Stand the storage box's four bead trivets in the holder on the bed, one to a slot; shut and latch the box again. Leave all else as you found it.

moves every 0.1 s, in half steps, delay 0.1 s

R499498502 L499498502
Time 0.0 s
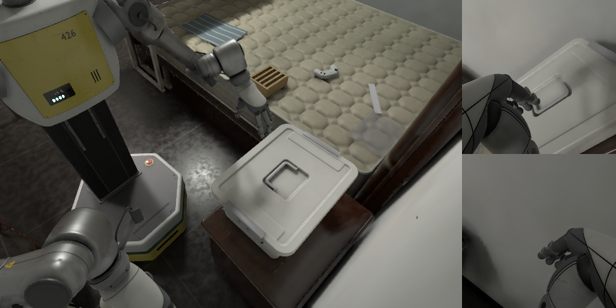C553 R465652269500600500574500432104t509490633i525612635m507613635r489613631e361596263 L517664404500600500427500568104t509510633i525388635m506387635r489387631e472667486

hold
Lr499511501
Lr499545493
R497498501 Li501500500r500563468
Lr501554444
Lr502525450
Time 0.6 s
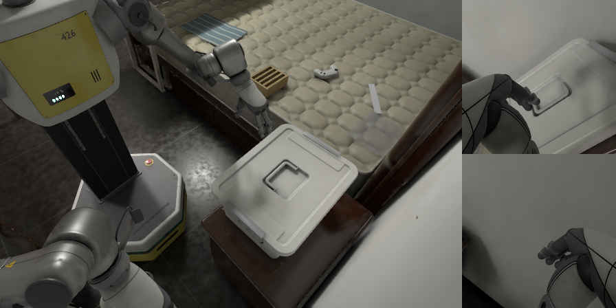C553 R465652269500600500574500432104t509490633i525612635m507613635r489613631e361596263 L517665404500600500427500568104t509510633i525388635m506387635r487444612e472667486

hold
hold
Lr500500497
hold
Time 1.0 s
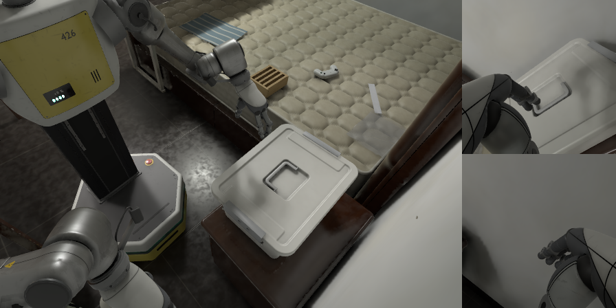C553 R465652269500600500574500432104t509490633i525612635m507613635r489613631e361596263 L517665404500600500427500568104t509510633i526388635m506387635r489457572e472667486

Rr500489501
Rr499455493
Ri501500500r499437468
Rr500446443
Rr501475449
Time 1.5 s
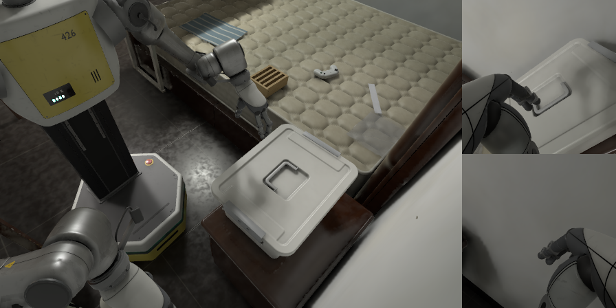C553 R465652269500600500574500432104t509490633i525612635m507613635r488556612e361596263 L517665404500600500427500568104t509510633i526388635m506387635r489457571e472667486

Rr501495472
hold
hold
B501503505
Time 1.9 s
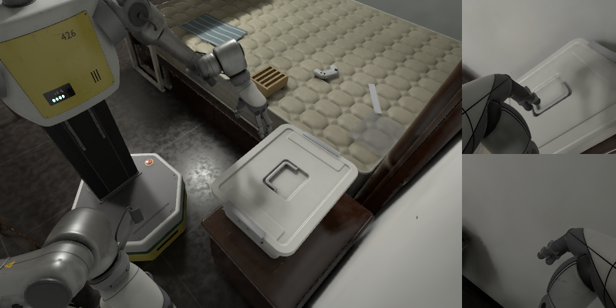C553 R465652269500600500574500432104t509490633i526612635m507613635r489543572e361596263 L517665404500600500427500568104t509510633i526388635m506387635r489457571e472667486

B504510519
B507519537
B509527553
B511533564
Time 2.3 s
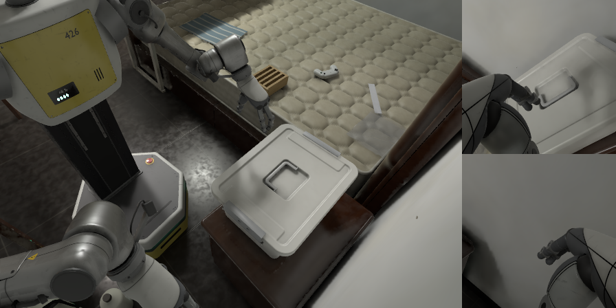C553 R479652277500600501578500438104t509490633i526612635m507613635r489543572e382596266 L522664416500600501422500563104t509510633i526388635m506387635r489457571e472667498

L499500504 B512536568
B511534565
B509529556
B507521541
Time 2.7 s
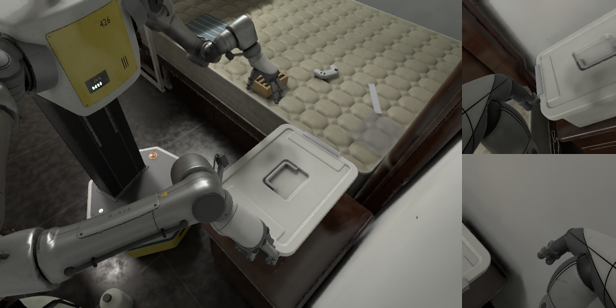C553 R517652308500600500588500453104t509490633i526612635m507613635r489543572e421596278 L533665452499600500412500547104t509510633i526388635m506387635r489457571e467667522

B504512523
hold
hold
hold
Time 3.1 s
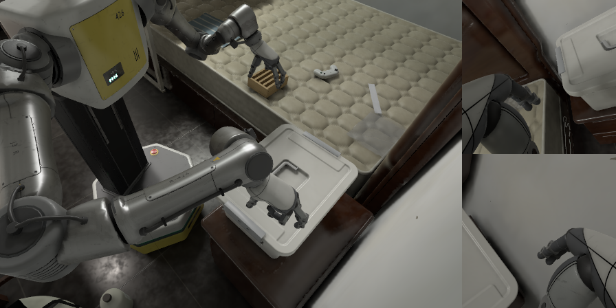C553 R526652319500600500591500458104t509490633i526612635m507613635r489543572e429596281 L534665463500600500409500542104t509510633i526388635m506387635r489457571e466667527

hold
hold
hold
hold
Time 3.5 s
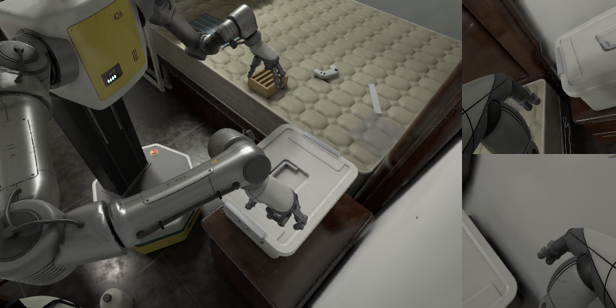C553 R526652319500600500591500458104t509490633i526612635m507613635r489543572e430596281 L534665463500600500409500542104t509510633i526388635m506387635r489457571e466667527

R493500503t500502501i500499500 L503498495t500498501i500501500
R470506518498508496500t501506501i500496501m500496500 L531496473498508496500t501494501i500504501m500504500
R446512536495516494500t501509501i500493501m500493500 L562494448495516494500t501491501i500507501m500507500
R431516547494520491500t502510500i500490500m500490500 L579492435494520491500t502490500i500510500m500510500
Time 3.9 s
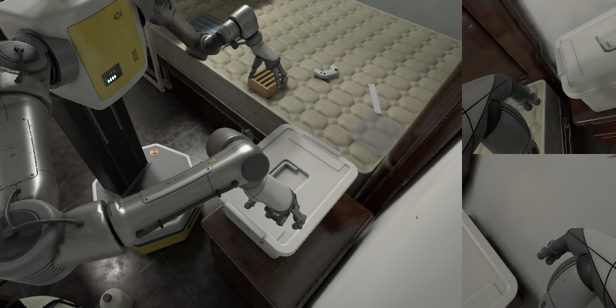C553 R523653321502600499589498455101t509493634i526610636m506611635r489543572e428596281 L538664459501600499411501545101t509507634i526390635m506390635r489457571e471666524

R430516549496520492500t501507500i500489500m500489500 L583490433494520491500t501493500i500511500m500511500
R428516548496520492500i500491499m500489500 L581490432494520491500i500509499m500511500
R428516548495520494500t501502499i500491500m500489500 L581490432492520490500t501498499i500509500m500511500
R429518550493520493500t501506500i500490500m500489500 L583492433494520488500t501494500i500510500m500511500
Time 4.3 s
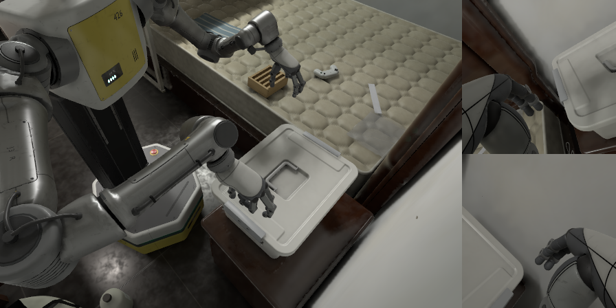C553 R509656330508600495582491443078t511502634i526596635m506597635r489543572e428600281 L555663445505600495418507557079t511498634i526404635m506403635r489457571e485663516

R429518550493520493500t501509500i500495500m500495500 L583492433494520488500t501491500i500505500m500505500
R430518549495520494500t502510500i500496500m500495500e539520524 L583490433492520490500t502490500i500505500m500505500
R435516545495520494500t500500499i500499500m500499500e550502527 L576490439492518490500t500500499i500501500m500501500
R458508529t500506500i500493500m500493499r500501498e538494522 L550492459t500494500i500506500m500507499r500499499
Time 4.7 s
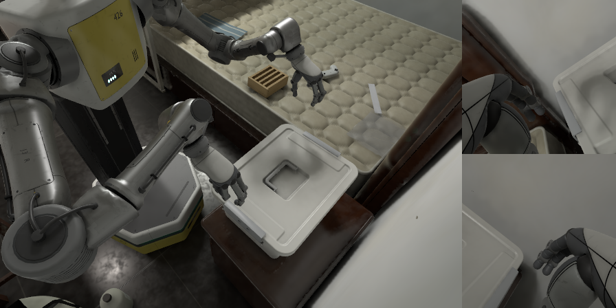C553 R495660340512599490572484433061t512512634i526589636m506588635r489543572e435603285 L573662431510599490428515568061t512488634i526412635m506412635r489457571e497658506

R481502514t500501500i500499500m500499500r500501500 L519496484498504496500t500499500i500501500m500501500r500499500
Rt501505500i500499500m500499500 Lt501495500i500501500m500501500
Rt500508500i500497500m500497500r501500500 Lt500492500i500504500m500503500
Rt501518498i499491499m500491498r500500497 Lt501482498i499509499m500509498r500500497
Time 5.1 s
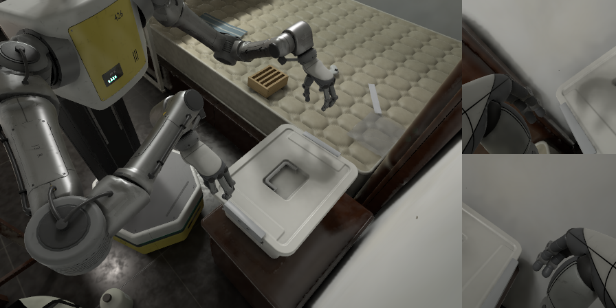C553 R492661342513598488570482431055t513514634i526586636m506586635r489544571e437603286 L577661428512599488431517570056t513486634i526414636m506414635r489456571e498658505

Rt500501500i500500499m501500500r500499500 Lt500499500i500500499m501500500r500501500
Rt499495500i500504500r500500501 L497498501t499505500i500496500
hold
L497496501
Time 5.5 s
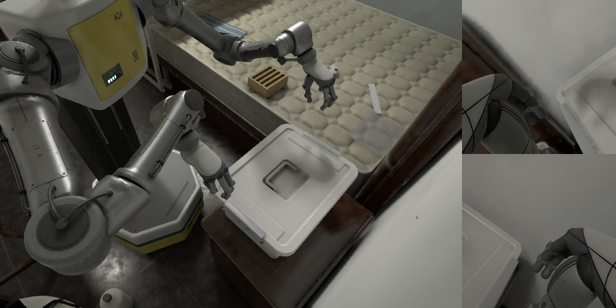C553 R492661342513598488570483431050t513518634i525585635m507584635r489543571e437603286 L577661428512599488431517570050t513482634i525416635m507416635r489457571e498658505

L497496501m500499500
hold
hold
R528518495495502497500e524484511 L504518469496500495500
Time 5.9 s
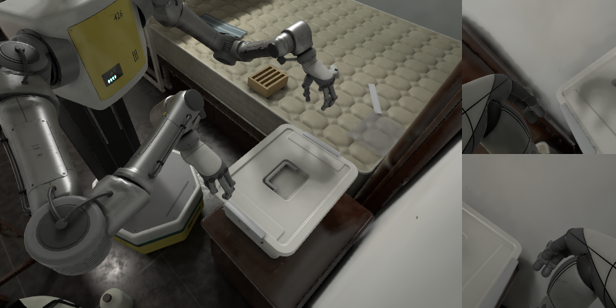C553 R492661342512598488570483431053t513516634i525586635m507585635r489544571e437603286 L577661428512599488430517570053t513484634i525415635m507415635r489457571e498658505

R560538488491502492500e546464525 L513536439491500492500
R576548485490500490500e554460530 L517548422490500490500
R575548483491500489500e552468534 L516548424488500489500
R569550484491500489500e549490538 L512552426489500488500
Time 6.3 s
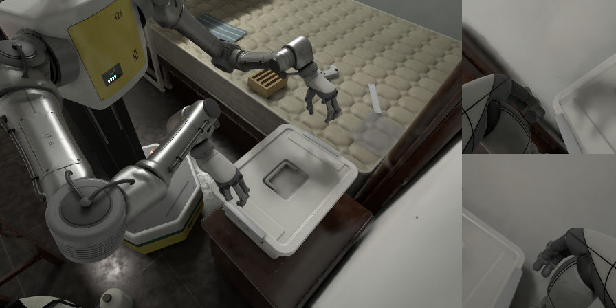C553 R506670339518597481568474431053t513516634i525586635m507585635r489544571e447596292 L581670414518597482432526568053t513484634i525415635m507414635r489457571e496663495

R565554487491500489500e539514534 L512558430491500489500
R551568489491500492500e540520537 L511570445492500490500
R536576491495500494500e532528534 L507576461493500493500
R518560495e520524524 L504562483
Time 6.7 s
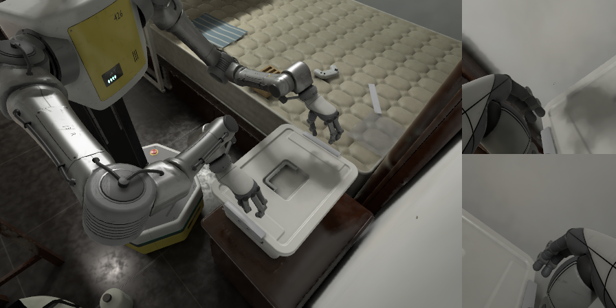C553 R517684336523594476566467433053t513516634i525586635m507585635r489544571e455599299 L583683402523594476434533567053t513484634i525415635m507414635r489457571e491668486

R504536498499500497500e513514516 L502538497
R495516497e510496510 L502520504
R492508497e508490506 L502512504
R488504492
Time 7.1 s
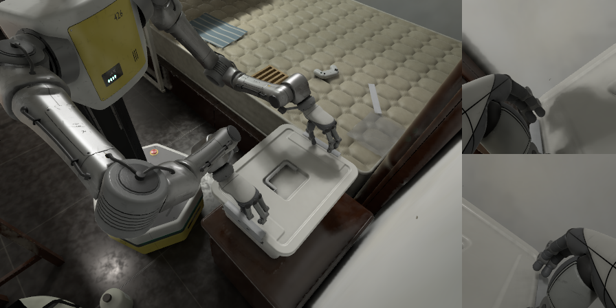C553 R517689336524594476566466433052t513518634i525586635m507585635r489544571e458600302 L584689402524594475434534567053t513483634i525415635m507414635r489457571e490669485

R486504488
R486502485t499497500
R483504483t499496501 L499504502t500503501
R480504479t499495501
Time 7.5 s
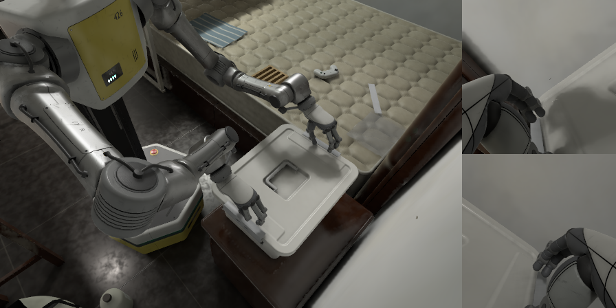C553 R515689334524594476565466433050t513519634i525586635m507585635r489544571e456599300 L585689402524594476434534567051t513481634i525415635m507414635r489457571e490669485

R482502480t499494501 Lt499505501
R483502483
R487500491499500502500t500499500i500498500m499498500 Lt499506500
R505482525506500509500t501504500i500495500m499495500
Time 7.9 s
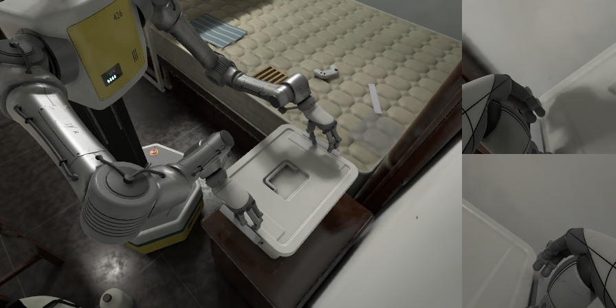C553 R512689331524594476566466433051t513518634i525585635m507585635r489544571e454598298 L584689402524594476434534567051t513482634i525415635m507414635r489457571e490669485

R528464561514500515500t501508500i500492500m500492500 L499502502t499506500
R546462578521500522500t502510500i500490500m500490500 L499502502t499506500
R551474574525500527500t500503500i500498500m500499500
R550488568530500528500t501513497i499493499m500494498r500500498
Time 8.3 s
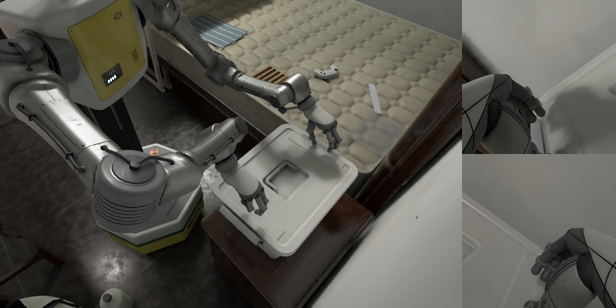C553 R519683344510599488569485429033t515527634i525576635m507575635r489544571e460594303 L584689402524594476434534567053t513484634i525415635m507414635r489457571e490669485

R549494563531500529500t500501500i500498500m500498500r500499500
R546498561531498529500i500499500m500500501
R545498562531498529500t500510498i500494499m500495499r500500499
R545500562531500526500t500499500i500499500m500499500r500501500
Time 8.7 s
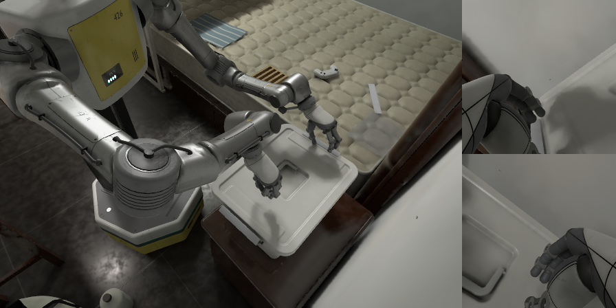C553 R529683358489599510569515429026t515531634i525573635m507574635r489543571e465595309 L584689402524594476434534567054t513484634i525415635m507414635r489457571e490669485

R543506561531500526500t500504499i500498499m500497499
R537530552526500523500t499494502i501502501m500501501r500500501
R529552542519500518500
R513556524512500511500i500501501
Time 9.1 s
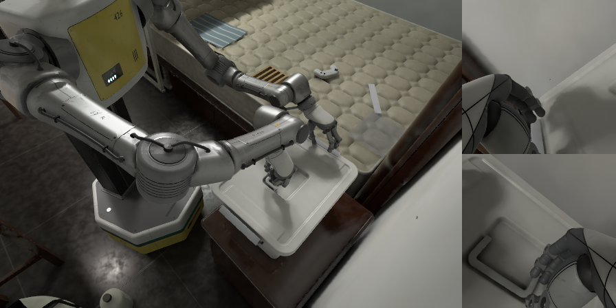C553 R536688370472592527565538434026t515530634i526572635m507572635r489544571e470604319 L584689402524594476434534567054t513484634i525415635m507414635r489457571e490669485

R500544510t500499500 Lt499505501
R493524500 L503502507
L509504511
L513504516
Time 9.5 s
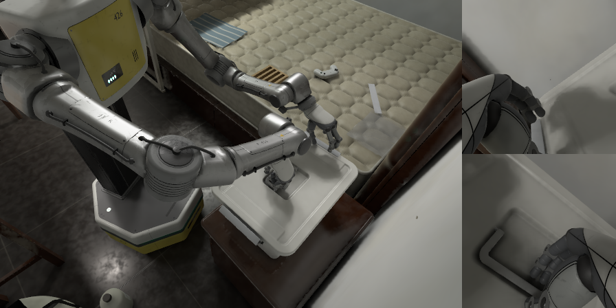C553 R536694372471591529564541435026t515529634i525572636m507572635r489543571e470608321 L585688402524594475434534567054t513484635i525415635m507414635r489457571e490669485

R498502499 L517504521
L520504524t499505500
L520504524
L520504524
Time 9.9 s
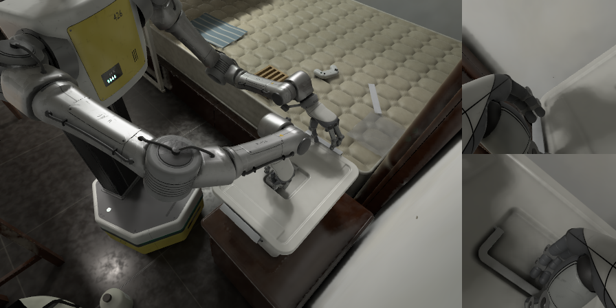C553 R536694372471591529564541435026t515529634i525572635m507571635r489543571e470608321 L588688406524594475433534566053t513483634i525415635m507414635r489457571e492668487

L513504516
Ri501501500m499501501 L502504504t499506499
L490506490
Rm499502501 L486506488
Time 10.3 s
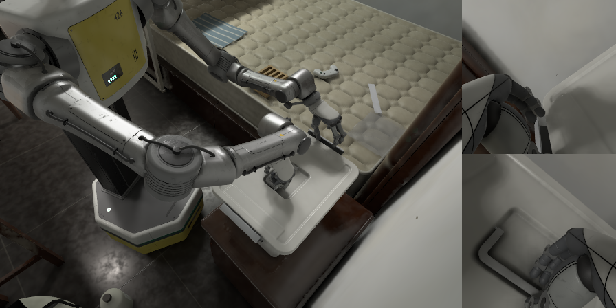C553 R537694372471591529564541435026t515529634i526571635m507571635r489543571e470608321 L589688407524594476434534567054t513485634i525415635m507414635r489457571e493667488

hold
Ri500502500
hold
R497500498m499502500 Lt499504501
R499500509
R502502518
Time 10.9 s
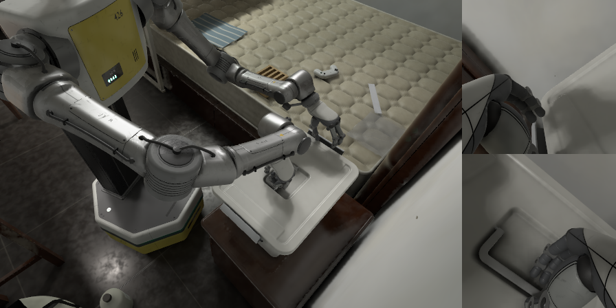C553 R537694372471591529564541435027t515529634i526573635m507572635r489543571e471608322 L589688406524594476434534567054t513485634i525415635m507414635r489457571e492667488

R495502521498502499500
R490500518497500498500i500501501m501500500
R489498512
R494492505500500500500m501499500 Lt499503501
